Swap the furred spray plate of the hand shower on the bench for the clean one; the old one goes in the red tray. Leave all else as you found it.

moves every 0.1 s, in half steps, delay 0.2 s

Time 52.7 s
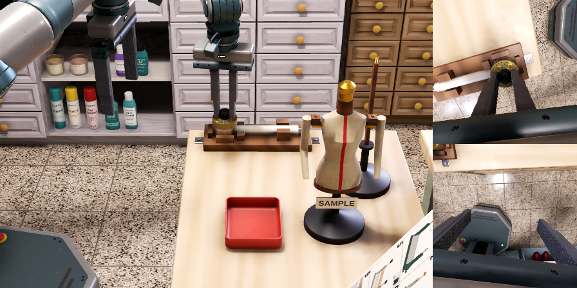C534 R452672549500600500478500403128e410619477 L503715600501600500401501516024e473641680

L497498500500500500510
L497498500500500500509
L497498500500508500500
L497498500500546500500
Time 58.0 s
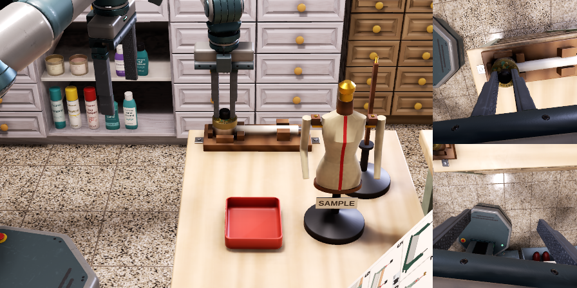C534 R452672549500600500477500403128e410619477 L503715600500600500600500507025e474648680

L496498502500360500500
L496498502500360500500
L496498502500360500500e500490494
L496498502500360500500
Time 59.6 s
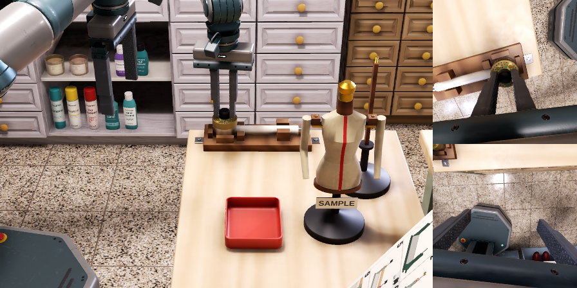C534 R452672549500600500478500403128e410619477 L503715600501600500401500516025e473641680

L497498500500500500508
hold
hold
L499498501500506500500
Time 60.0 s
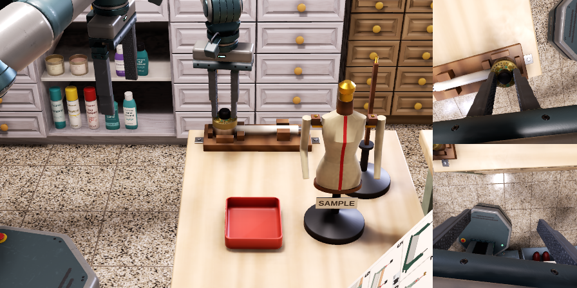C534 R452672549500600500477500403128e410619477 L503715600500600500401500515033e473641680

L499498501500546500500
L499498501500590500500e501508499
L499500501500622500500
L497500500500636500500
L497500500500640500500e501512499
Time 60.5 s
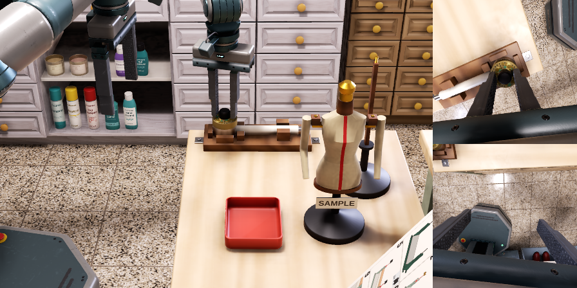C534 R452672549500600500478500403128e410619477 L503715600500600500407500537033e473642680

L499498501500640500500
L499496501500640500500
L499496501500640500500
L497498500500640500500e503512494
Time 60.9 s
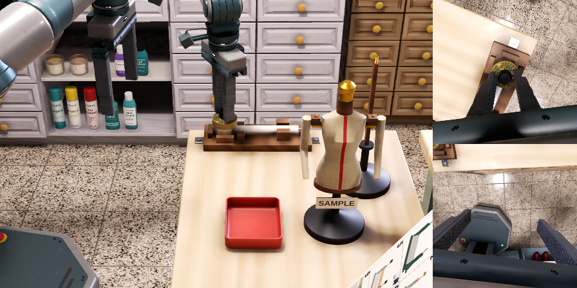C534 R452672549500600500477500403128e410619477 L503715600501600500463500593033e473644680

L499500501501640501500
L499498501500640500500
L497498500500640500500e501510496
L499498501500640500500
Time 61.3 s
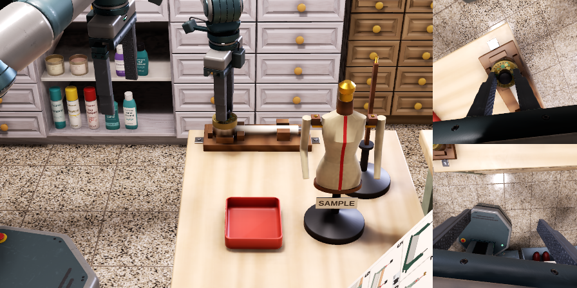C534 R452672549500600500478500403128e410619477 L503715600500600500544500590033e473645680

L499498501501640499500
L499498501501640499500e501508496
L497498500500640500500
L497498500500640500500
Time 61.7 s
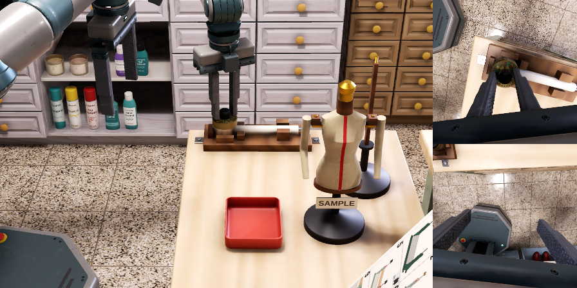C534 R452672549500600500478500403128e410619477 L503715600500600500596500528033e474647680

L497498500500640500500e500508500
L499498501500640500500
L499498501500640500500
L499498501500640500500e501506496
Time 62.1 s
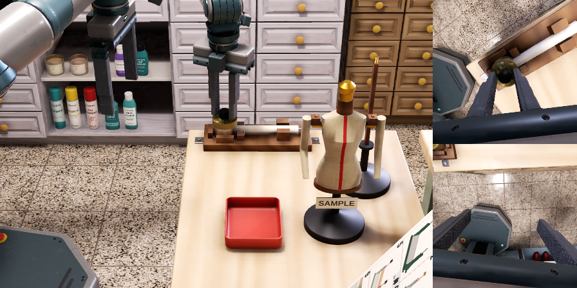C534 R452672549500600500478500403128e410619477 L503715600500600500585500447033e474649680

L499498501500640500500
L499498501500640500500
L497498500500640500500
L497498500500640500500e500508500
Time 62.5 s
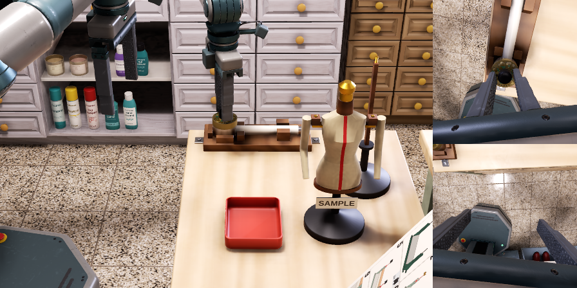C534 R452672549500600500478500403128e410619477 L503715600500600500518500402033e474649680

L497498500500632500500
L499498501500594500500
L499498501500550500500
hold
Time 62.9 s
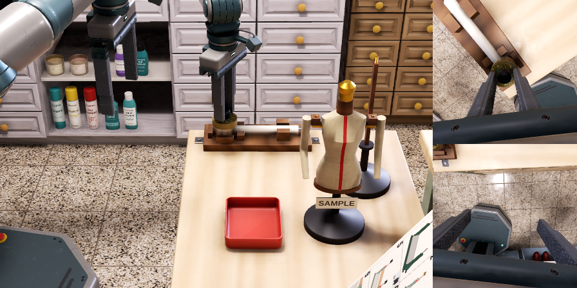C534 R452672549500600500478500403128e410619477 L503715600500600500440501420033e474650680

L499498501500504500467
hold
hold
hold
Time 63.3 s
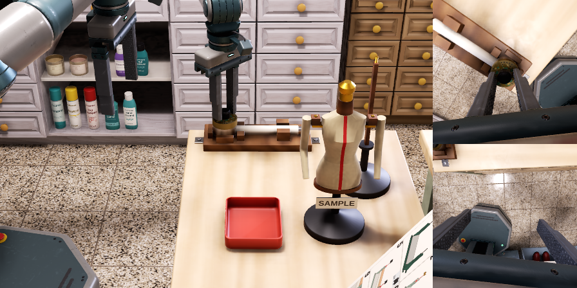C534 R452672549500600500478500403128e410619477 L503715600500600500424501435028e474651680

L497498500500492500500
L497498500500454500500
L497498500500410500500e500498497
L497498500500378500500
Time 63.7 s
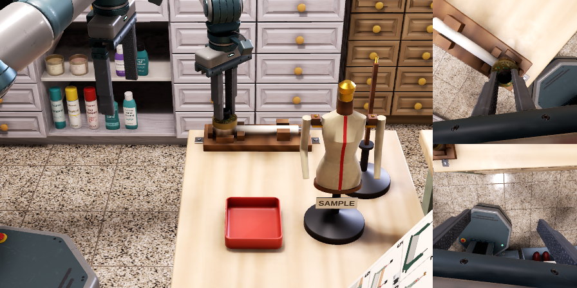C534 R452672549500600500478500403128e410619477 L503715600500600500426500433025e474651680

L497498500499364499500e500492497
L497498500499360499500
L497498500500360500500
L497498500500360500500e500496497
